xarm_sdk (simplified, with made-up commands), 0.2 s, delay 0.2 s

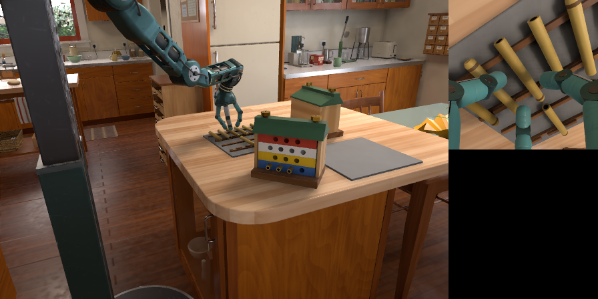R 521 238 965, 12 -18 -98, 54 -82 22, 43, tips 0 -30 153, 26 15 152, -26 15 153. Base. Camera -23 -971 1377, 36 86 -37, 92 -40 -3
arm.set_servo_cartesian([521.3, 237.6, 964.8, 167.5, 0.1, 33.3])
arm.set_gripper_position(248)
arm.move_thumb(0.0, -29.9, 152.7)
arm.move_index(25.7, 14.9, 152.3)
arm.move_middle(-25.9, 15.0, 152.5)
base.move(0.0, 0.0, 0.0)

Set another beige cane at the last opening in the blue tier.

arm.set_servo_cartesian([523.3, 236.8, 939.6, 167.5, 0.1, 33.3])
arm.set_gripper_position(177)
arm.move_thumb(0.0, -22.3, 152.7)
arm.move_index(20.4, 12.1, 152.3)
arm.move_middle(-19.6, 11.2, 152.6)
